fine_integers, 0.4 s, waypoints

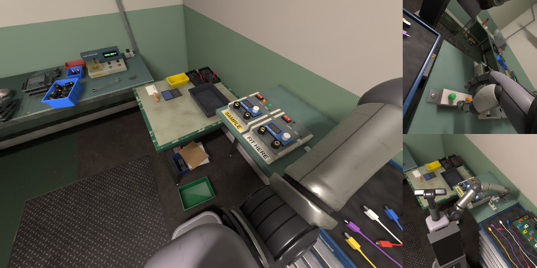R 91 -571 68, 1 1 -100, 49 87 1, 28, tips 12 19 105, 20 60 105, 5 60 105, -9 34 56. Base. Head -26 54. Camera 115 -36 505, 53 -25 -81, -44 -90 0
9133,-57111,6757,7905,30293,171,2836,1246,1883,10473,1952,5963,10496,536,5996,10544,-856,3351,5559,0,0,0,-4526,9439

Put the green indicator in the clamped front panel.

8328,-56920,4047,7552,30464,-26,2794,1246,1914,10394,2004,5947,10555,514,5949,10520,-857,3351,5570,-1,-1,-4,-4524,9436
